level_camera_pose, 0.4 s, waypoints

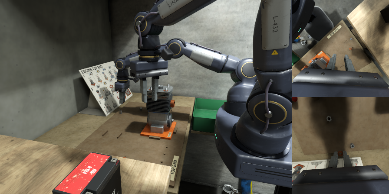R -146 370 1057, -6 100 2, -30 0 -96, 17. L 9 191 577, 0 100 0, -88 0 -47, 26. Base. Camera 1242, 0 31 95, 100 1 0
R463592514494600502470500404017 L502548394500600500412500453026 B500500500

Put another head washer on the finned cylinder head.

R480561496493600502470500404014
